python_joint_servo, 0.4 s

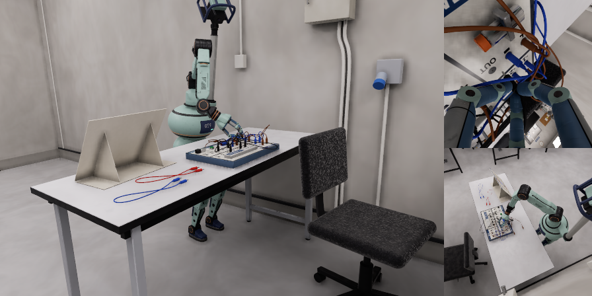R joints 42 49 107 91 56 -156, 486 -214 846, 67 45 -59, 50 32 81, 8, tips 0 -18 147, 9 2 144, -8 2 143. Torso joints 278. Base. Camera 1503 -1619 1174, -62 75 -23, 78 63 -3
arm.servo_j([0.741, 0.854, 1.861, 1.589, 0.986, -2.719])
arm.gripper.move(0.008)
arm.move_thumb(0.000, -0.018, 0.147)
arm.move_index(0.009, 0.002, 0.144)
arm.move_middle(-0.008, 0.002, 0.143)
torso.move(0.278)
base.move(0.000, 0.000, 0.000)

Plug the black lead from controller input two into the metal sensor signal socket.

arm.servo_j([0.724, 0.834, 1.859, 1.563, 0.924, -2.682])
arm.gripper.move(0.000)
arm.move_thumb(0.000, -0.018, 0.146)
arm.move_index(-0.001, 0.000, 0.138)
arm.move_middle(0.001, 0.001, 0.139)
